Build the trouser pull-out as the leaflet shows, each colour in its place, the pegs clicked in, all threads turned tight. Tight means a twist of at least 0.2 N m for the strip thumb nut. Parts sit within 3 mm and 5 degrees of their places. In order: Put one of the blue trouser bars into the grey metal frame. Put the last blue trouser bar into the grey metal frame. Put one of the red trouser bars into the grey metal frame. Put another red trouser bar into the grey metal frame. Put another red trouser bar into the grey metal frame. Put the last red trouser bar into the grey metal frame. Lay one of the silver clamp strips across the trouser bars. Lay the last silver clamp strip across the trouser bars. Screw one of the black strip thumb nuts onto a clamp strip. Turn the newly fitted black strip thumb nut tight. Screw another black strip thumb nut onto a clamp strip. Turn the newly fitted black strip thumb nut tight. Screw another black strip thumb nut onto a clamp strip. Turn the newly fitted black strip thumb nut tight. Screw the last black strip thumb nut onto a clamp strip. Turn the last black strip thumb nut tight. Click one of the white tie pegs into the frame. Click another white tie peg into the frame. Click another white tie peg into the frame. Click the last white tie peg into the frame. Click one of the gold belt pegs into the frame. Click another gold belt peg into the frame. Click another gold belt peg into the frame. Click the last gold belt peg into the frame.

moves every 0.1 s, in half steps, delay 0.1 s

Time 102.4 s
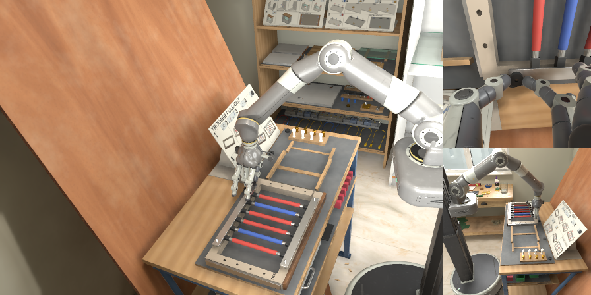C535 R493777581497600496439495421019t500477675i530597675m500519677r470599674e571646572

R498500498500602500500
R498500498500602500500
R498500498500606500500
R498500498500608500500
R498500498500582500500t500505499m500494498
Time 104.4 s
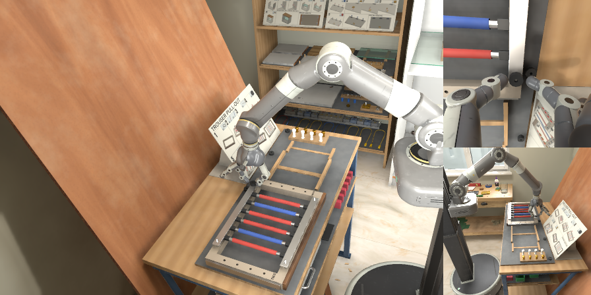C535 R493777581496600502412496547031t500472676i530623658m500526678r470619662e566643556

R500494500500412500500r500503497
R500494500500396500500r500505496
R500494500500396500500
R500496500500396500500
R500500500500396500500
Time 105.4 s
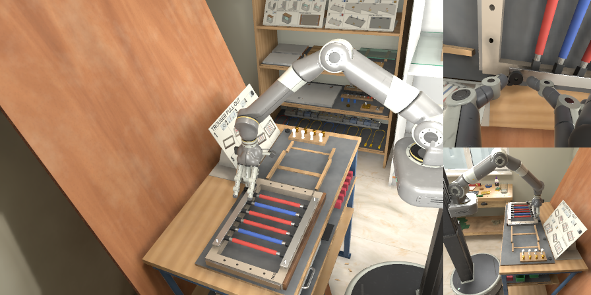C535 R493775581498600496473496404031t500472676i530625657m500526678r470624658e573647575

R500504500500396498500e504526535
R500506498500396500500t500504500m500497500r500501499e516540558
R500508500498394500500t500505500m500496500e522560575
R500508502498396500500t500505500m500496500e522572575
R498504502500430500500t500500499m500496500e515550548
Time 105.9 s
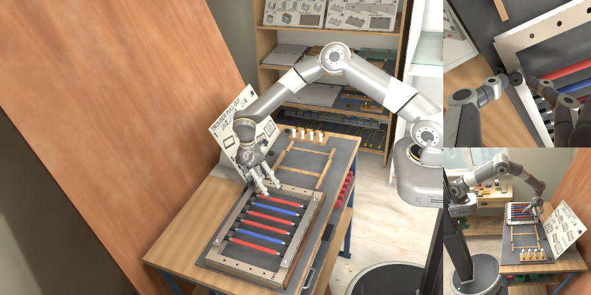C535 R493776581503600497568495427027t500474676i530625657m500524678r470623659e576657588

Rt500502499m500498499
Rt500505498i500496504m500494498r500499500
R500500498500500500500t500509498i500493506m500489496r500495504
Rt500509497i500493506m500488496r500492506
Rt500509497i500492506m500488496r500493505
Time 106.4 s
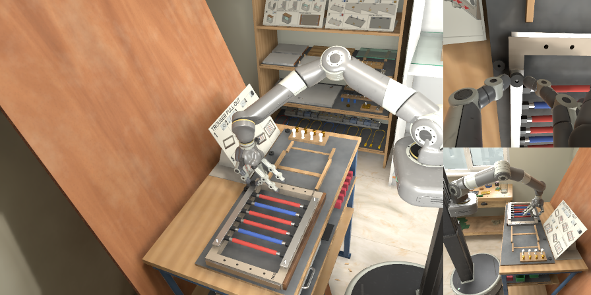C535 R493777581504600498587495451020t500477675i530622660m500521677r470618663e578663594

Ri500492506m500487496r500496503
Ri500492506r500499501
R500500498500518500500i500492505m500488496e497488490
R500502498500562500500i500492505r500501499e488462462
R502502498500596500500i500493504e477440435
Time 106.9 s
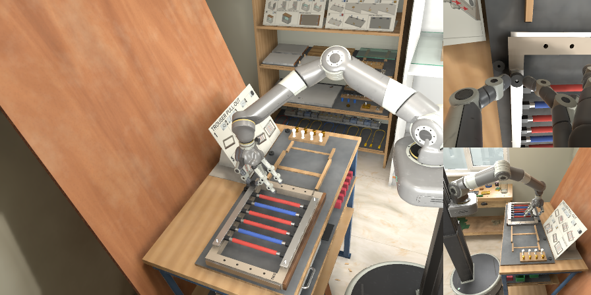C535 R493777581504600498584495446019t500478675i530610669m500520677r470608670e577662593

R500500498500606500500i500492504e472438421
R500500498500604500500r500497502e479456433
R500500500500604500500t500509497i500494503r500495503
R500500500500604500500i500494503
R498500500500604500500
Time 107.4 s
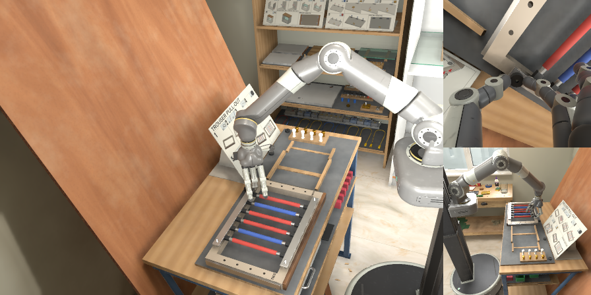C535 R493777581500600495503495400019t500477675i530599674m500520677r470606671e572649577

R498500500500604500500
R498500500500604500500r500498501
R498500500500604500500
R498500500500604500500
R498500500502604500500r500498501
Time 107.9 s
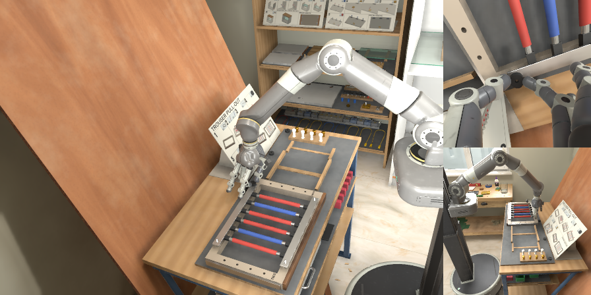C535 R493777581496600497417495445019t500477675i530595677m500520677r470602673e570645568

R498500500502604500500
R498500500500606500500
R498500502500598500500t500507498m500492497
R498498502500558500500t500502499m500498499
Rt500499500m500501500r500501500
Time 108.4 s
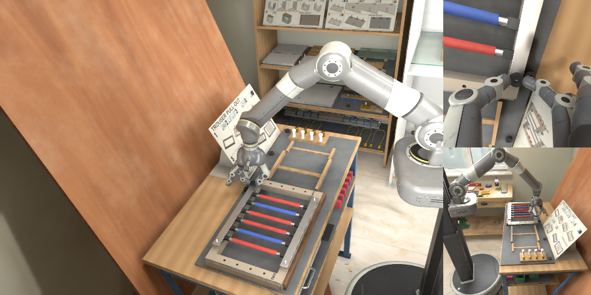C535 R493777581496600502408496540019t500477675i530595677m500520677r470601674e566643556

Rt500498500m500502500
Rt500497500m500504500
hold
R502500500500500500500
R502500500500490500500
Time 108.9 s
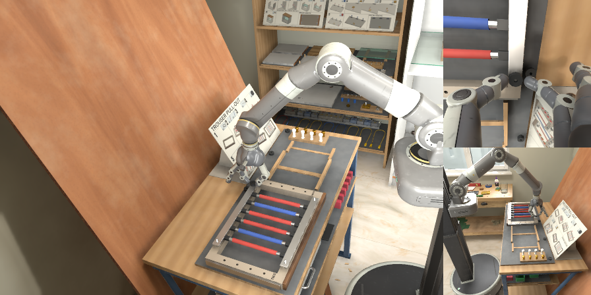C535 R493777581496600502412496547027t500473676i530595677m500523677r470602674e566643555

R500496500500448500500i500509496m500501500r500506496
R500494498500408500500t500499500i500517491m500502501r500513491
R502494502500396500500i500517490
R502496500500396500500i500514490r500512492
R500498500500396500500t500499500i500512491m500501500r500512491
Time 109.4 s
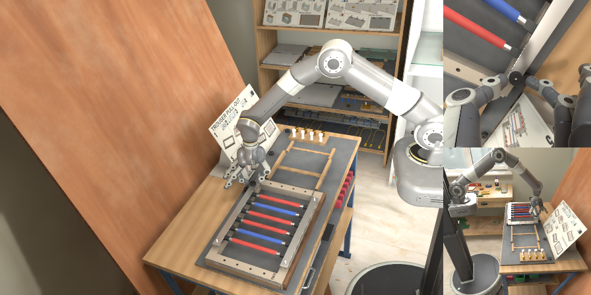C535 R493775581495600499402495481030t500472676i530611668m500525678r470613666e570643564

R500500500500396500500i500511491
R500500500500396500500i500508493r500506495
R500500500500396500500i500505496r500503497
R500500500500396498500
R500500500500396498500
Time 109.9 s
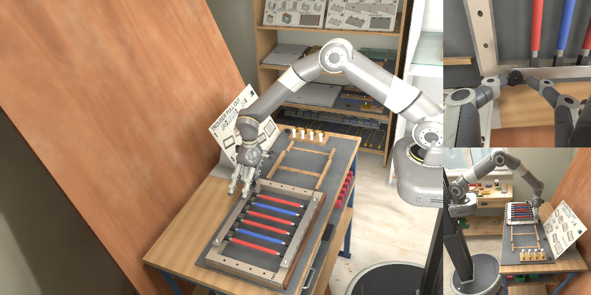C535 R493775581498600496456496410032t500471676i530624658m500526678r470624658e572646573

R500502500500398500500
R500504500500396500500e510528541
R500506500500396500500t500504500m500496500e519544564
R500508502498394500500t500505500m500495500e524560577
R500506502500398500500e522568573
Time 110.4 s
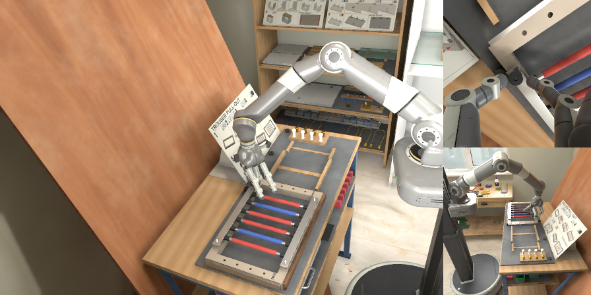C535 R493776581502600497553496415031t500472676i530625657m500526678r470625657e575653584

R500504502500436500500t500502500m500499500e513546544
R500502498500478500500t500502499i500499501m500496499r500499501
Rt500505498i500496504m500491497r500494505
Rt500508497i500492507m500486495r500493506
R500500500t500508497i500491507m500488495r500492506
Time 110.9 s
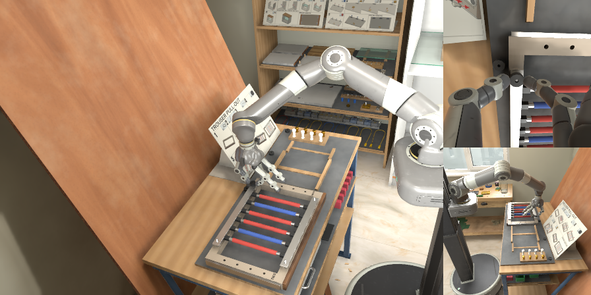C535 R493777581504600498587496451021t500476675i530624658m500520677r470623658e578663594

Rt500509497i500492507m500488496r500492506
R498500500i500492506r500492506
Ri500492505r500492505
Ri500492505r500492505
Ri500494504r500492505
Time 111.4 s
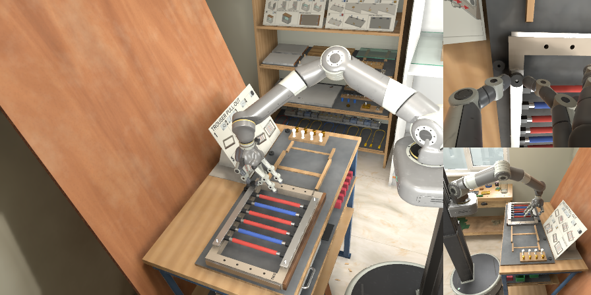C535 R493777581504600498587496451019t500477675i530611668m500520677r470611668e577663594

Ri500493504r500492505
Rr500492505
R498500498500522500500i500497501r500492504e495488487
R500500498500566500500i500497501e486460460
R500500498500596500500i500497501e477440433
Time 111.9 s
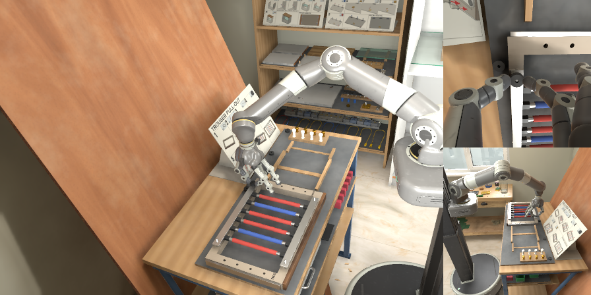C535 R493777581504600497583495445019t500477675i530601674m500520677r470599675e577662593

R498500498500604500500i500496502r500498501e472442421
R498498498500606500500i500495502e479458435
R498498498500606500500
R498500500500604500500
R498500500500604500500
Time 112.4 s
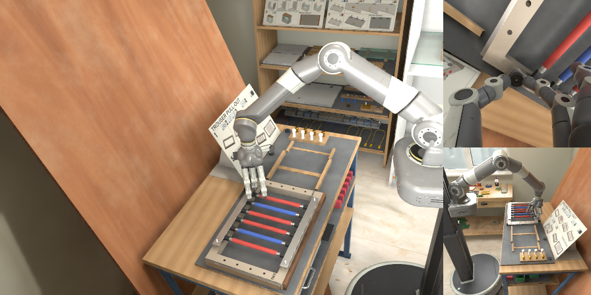C535 R493777581500600495500495400019t500477675i530595676m500519677r470595676e572649577

R498500498500602500500
R498500498500602500500
R498500500500604500500
R498500500500604500500
R498500500502604500500
